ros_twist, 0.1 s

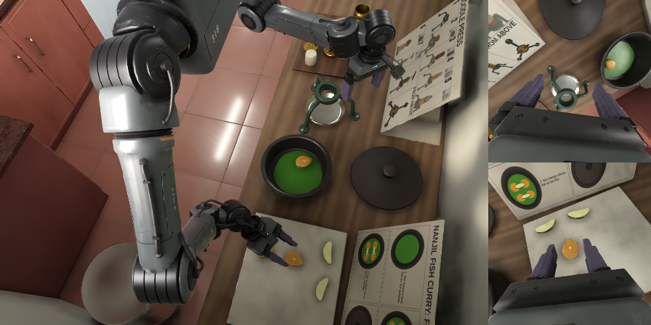R 286 -328 90, 69 -14 -71, -20 -98 0, 52. L 390 156 242, 0 -12 -99, -72 -69 8, 94. Base. Camera 337 -529 1120, -22 39 -90, 95 28 -11

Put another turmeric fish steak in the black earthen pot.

right_twist: {linear: {x: 0.046, y: -0.009, z: -0.112}, angular: {x: 0.01, y: 0.00, z: -0.11}}
right_gripper: {position: 0.058}
left_twist: {linear: {x: 0.000, y: 0.000, z: 0.000}, angular: {x: 0.00, y: 0.00, z: 0.00}}
left_gripper: {position: 0.094}
cmd_vel: {linear: {x: 0.000, y: 0.000}, angular: {z: 0.00}}
